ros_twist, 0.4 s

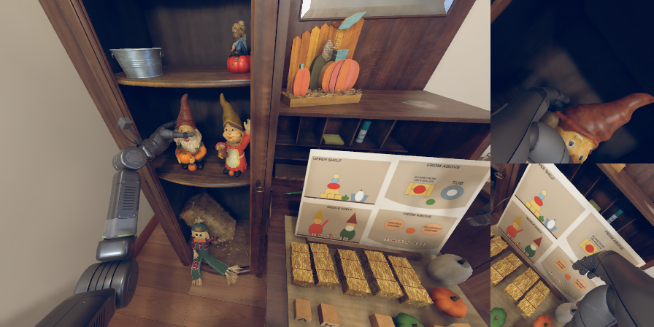R 314 -398 285, 0 0 -100, 99 14 0, 96, tips 15 -12 123, 21 106 124, 4 106 125, -13 107 122, -28 104 102. L 732 267 286, 57 -82 0, -82 -57 0, 96, tips 15 18 120, 21 -111 121, 4 -112 122, -13 -113 118, -28 -110 98. Base. Camera 172 5 540, 80 6 -59, 7 -100 -1

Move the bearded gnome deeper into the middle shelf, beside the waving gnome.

right_twist: {linear: {x: 0.000, y: 0.000, z: 0.000}, angular: {x: 0.00, y: 0.00, z: 0.00}}
right_gripper: {position: 0.096}
right_thumb: {thumb_x: 0.000, thumb_y: 0.000, thumb_z: 0.000}
right_index: {index_x: 0.000, index_y: 0.000, index_z: 0.000}
right_middle: {middle_x: 0.000, middle_y: 0.000, middle_z: 0.000}
right_ring: {ring_x: 0.000, ring_y: 0.000, ring_z: 0.000}
right_little: {little_x: 0.000, little_y: 0.000, little_z: 0.000}
left_twist: {linear: {x: -0.001, y: 0.000, z: -0.024}, angular: {x: 0.00, y: 0.00, z: 0.00}}
left_gripper: {position: 0.096}
left_thumb: {thumb_x: 0.000, thumb_y: 0.000, thumb_z: 0.000}
left_index: {index_x: 0.000, index_y: 0.000, index_z: 0.000}
left_middle: {middle_x: 0.000, middle_y: 0.000, middle_z: 0.000}
left_ring: {ring_x: 0.000, ring_y: 0.000, ring_z: 0.000}
left_little: {little_x: 0.000, little_y: 0.000, little_z: 0.000}
cmd_vel: {linear: {x: 0.000, y: 0.000}, angular: {z: 0.000}}
